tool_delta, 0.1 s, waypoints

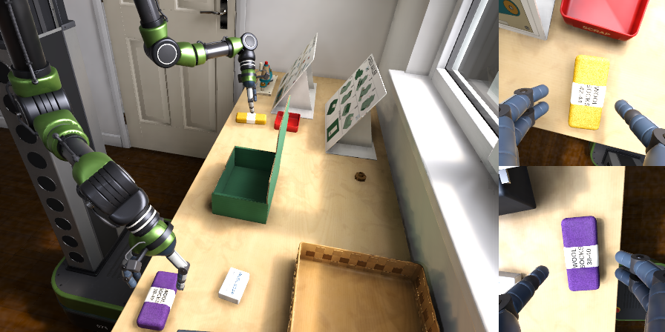R -164 621 416, -1 99 -13, -99 1 12, 82, tips 0 -50 146, 12 49 147, -12 49 147. L 43 620 1273, 17 98 2, -2 2 -100, 81, tips 0 50 145, 12 -49 147, -12 -49 147. Base. Camera 698, 3 60 80, 100 -5 0

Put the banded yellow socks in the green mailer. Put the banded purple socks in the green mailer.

R496500530500501499492t500504500i500496500m500496500 L493511539501500501491t500495500i500503500m500504500 B500500500
